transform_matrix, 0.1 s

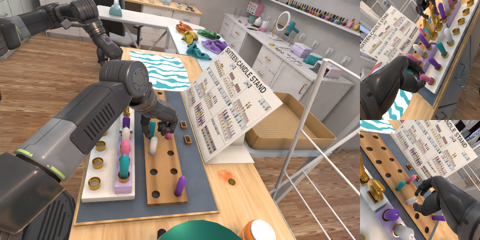R 573 -100 115, 0 0 -100, 91 42 0, 29, tips 15 25 124, 24 68 125, 6 69 125, -10 40 66, -22 39 60. L 420 226 112, 4 -3 -100, -82 57 -5, 10, tips 16 -34 124, 24 -62 126, 6 -56 124, -10 -43 56, -22 -42 51. Base. Camera 492 -510 508, 26 74 -62, 96 -17 20
right matrix: -0.421 0.907 -0.004 0.573 0.907 0.421 0.003 -0.100 0.004 -0.002 -1.000 0.115; gripper: 0.029; thumb: 0.015 0.025 0.124; index: 0.024 0.068 0.125; middle: 0.006 0.069 0.125; ring: -0.010 0.040 0.066; little: -0.022 0.039 0.060
left matrix: -0.567 -0.823 0.041 0.420 -0.824 0.566 -0.033 0.226 0.004 -0.053 -0.999 0.112; gripper: 0.010; thumb: 0.016 -0.034 0.124; index: 0.024 -0.062 0.126; middle: 0.006 -0.056 0.124; ring: -0.010 -0.043 0.056; little: -0.022 -0.042 0.051
base: 0.000 0.000 0.000

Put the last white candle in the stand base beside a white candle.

right matrix: -0.421 0.907 -0.004 0.574 0.907 0.421 0.002 -0.100 0.004 -0.003 -1.000 0.096; gripper: 0.013; thumb: 0.015 0.035 0.124; index: 0.024 0.057 0.125; middle: 0.006 0.059 0.125; ring: -0.010 0.040 0.065; little: -0.021 0.039 0.060
left matrix: -0.567 -0.823 0.041 0.420 -0.824 0.566 -0.033 0.225 0.004 -0.052 -0.999 0.110; gripper: 0.000; thumb: 0.016 -0.035 0.124; index: 0.024 -0.061 0.126; little: -0.021 -0.041 0.052
